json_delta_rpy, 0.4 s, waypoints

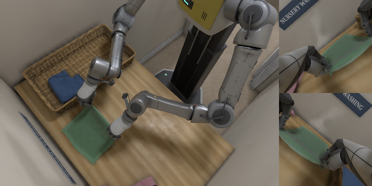R 703 -46 79, 4 1 -100, 98 20 4, 0, tips 17 44 135, 26 56 136, 6 56 135, -11 52 132. L 676 164 78, 4 0 -100, -100 -6 -4, 0, tips 18 -49 133, 26 -54 136, 7 -51 134, -11 -51 131. Base. Camera 809 440 1089, -31 -34 -89, -80 60 6

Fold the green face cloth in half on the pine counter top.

{"right": {"position": {"x": -14.0, "y": -2.1, "z": 30.0}, "rotation": {"roll": -0.2, "pitch": 1.0, "yaw": -0.6}, "thumb": {"thumb_x": 5.0, "thumb_y": 38.9, "thumb_z": -21.0}, "index": {"index_x": -6.4, "index_y": -22.1, "index_z": -11.1}, "middle": {"middle_x": -0.9, "middle_y": -11.7, "middle_z": -5.9}, "ring": {"ring_x": 0.0, "ring_y": -0.1, "ring_z": -0.8}}, "left": {"position": {"x": -14.0, "y": -2.1, "z": 30.0}, "rotation": {"roll": -0.1, "pitch": 1.1, "yaw": -0.4}, "thumb": {"thumb_x": 4.0, "thumb_y": -32.1, "thumb_z": -18.0}, "index": {"index_x": -7.6, "index_y": 23.2, "index_z": -11.7}, "middle": {"middle_x": -2.0, "middle_y": 8.2, "middle_z": -4.8}, "ring": {"ring_x": 0.0, "ring_y": -0.2, "ring_z": 0.1}}, "base": {"forward": 0.1, "left": 0.1, "turn_left": -0.1}}
